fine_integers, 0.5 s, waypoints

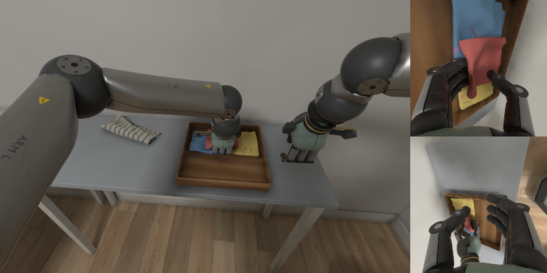R 562 -201 164, 43 0 -90, -90 0 -43, 30, tips 0 -25 145, 23 22 147, 0 23 147, -23 23 147. L 693 -8 54, 59 1 -81, 81 -1 59, 30, tips 0 25 145, 23 -23 146, 0 -23 147, -23 -23 147. Base. Camera 139 6 553, 75 7 -66, 9 -100 0
56237,-20054,16358,-19783,19754,-4483,3033,0,-2479,14510,2303,2240,14701,0,2325,14665,-2303,2285,14663,69336,-844,5400,18677,18590,6168,3025,0,2483,14493,2303,-2295,14648,0,-2312,14680,-2303,-2292,14689,0,0,0

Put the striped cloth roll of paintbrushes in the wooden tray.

56264,-19980,16354,-19777,19724,-4513,3097,0,-2493,14506,2303,2249,14695,0,2387,14658,-2303,2295,14658,65806,-654,6400,18680,18588,6172,3052,0,2496,14488,2303,-2305,14642,0,-2392,14667,-2303,-2302,14683,0,-26,-2
